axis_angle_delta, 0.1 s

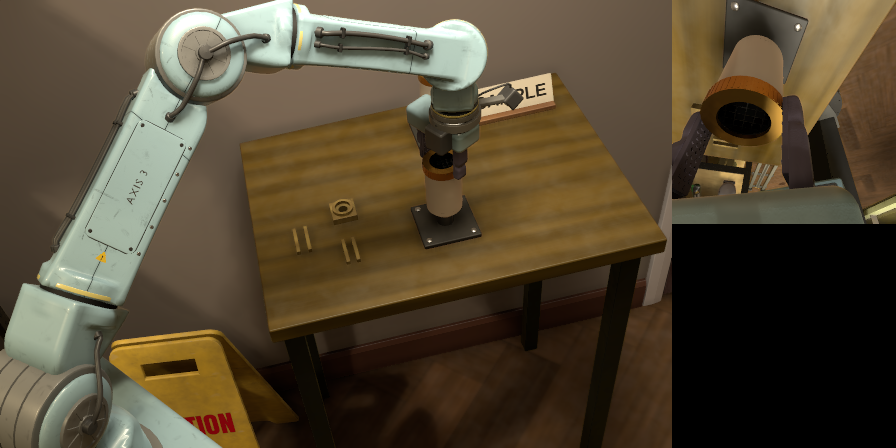R 672 -114 135, 0 0 -100, -18 -98 0, 57. Camera -33 -602 922, 48 51 -71, 63 -77 -13

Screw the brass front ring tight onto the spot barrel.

position: -0.9 0.2 0.1; rotation: -0.03 0.01 -1.00 18.5; gripper: 4.8
